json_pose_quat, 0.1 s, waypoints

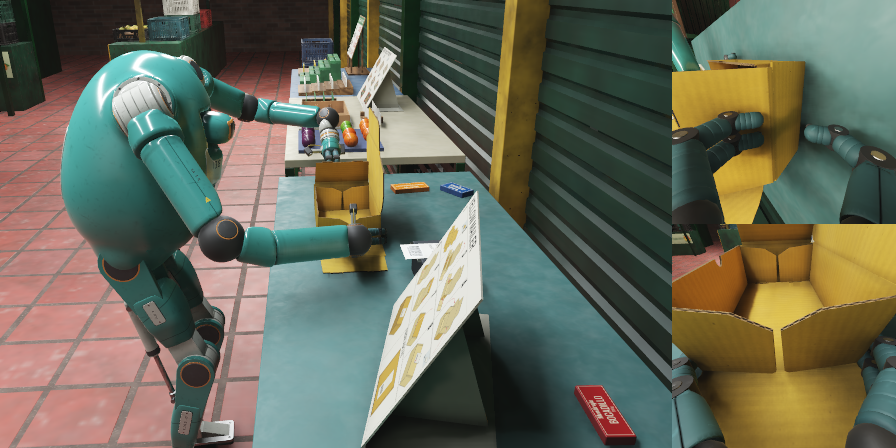R 485 -100 796, 4 93 -37, 100 -3 2, 126, tips 0 -94 132, 12 86 137, -12 84 139. L 463 175 855, 3 -75 -67, 5 67 -74, 40, tips 0 29 129, 12 -28 130, -12 -28 130. Base. Camera 348 -1523 1410, 6 92 -37, 100 -7 -1
{"right": {"position": [0.485, -0.100, 0.796], "rotation": [0.382, -0.590, -0.580, -0.411], "gripper": 0.126, "thumb": [0.000, -0.094, 0.132], "index": [0.012, 0.086, 0.137], "middle": [-0.012, 0.084, 0.139]}, "left": {"position": [0.463, 0.175, 0.855], "rotation": [0.022, 0.017, 0.912, -0.408], "gripper": 0.040, "thumb": [0.000, 0.029, 0.129], "index": [0.012, -0.028, 0.130], "middle": [-0.012, -0.028, 0.130]}, "base": [0.000, 0.000, 0.000]}

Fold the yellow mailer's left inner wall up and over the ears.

{"right": {"rotation": [0.383, -0.588, -0.580, -0.414], "thumb": [0.000, -0.071, 0.144], "index": [0.012, 0.080, 0.140], "middle": [-0.012, 0.050, 0.150]}, "left": {"position": [0.463, 0.132, 0.855], "rotation": [0.021, 0.016, 0.914, -0.405], "gripper": 0.039, "index": [0.012, -0.028, 0.131]}}
